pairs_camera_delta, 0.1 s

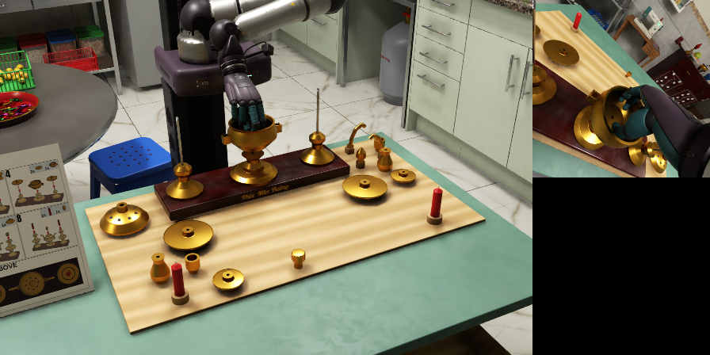R -39 -115 1497, -1 91 42, 42 38 -82, 42, tips 16 30 123, 24 93 125, 6 81 127, -10 40 67, -22 40 59. Base. Camera 809, -3 -86 -50

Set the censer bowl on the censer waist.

position x=-1 y=+1 z=+2 rotation rx=+0.0 ry=+0.0 rz=+0.1 grip=+54 thumb thumb_x=+1 thumb_y=-40 thumb_z=-3 index index_x=+2 index_y=+6 index_z=-2 middle middle_x=-4 middle_y=+40 middle_z=-8 ring ring_x=+0 ring_y=+0 ring_z=+0 little little_x=+0 little_y=-1 little_z=-1 | base forward=+0 left=+0 turn_left=+0.0
